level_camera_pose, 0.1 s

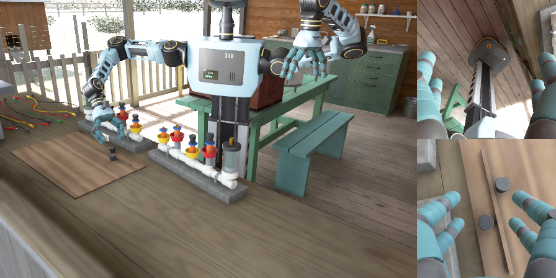R -367 509 1152, 41 76 -51, -78 0 -62, 58, tips 19 -37 131, 19 37 131, -19 37 131, -19 -37 131. L 310 210 1018, 0 100 0, -93 0 -38, 112, tips 19 66 131, 19 -66 131, -19 -66 131, -19 66 131. Base. Camera 1465, 1 40 92, 100 -3 0
R408627538541576449422500438058t500500500i500500500m500500500r500500500 L578553504500600500407500462112t500500500i500500500m500500500r500500500 B500500500

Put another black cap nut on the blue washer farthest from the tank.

R408628538541576449422500438054t500505500i500495500m500495500r500505500
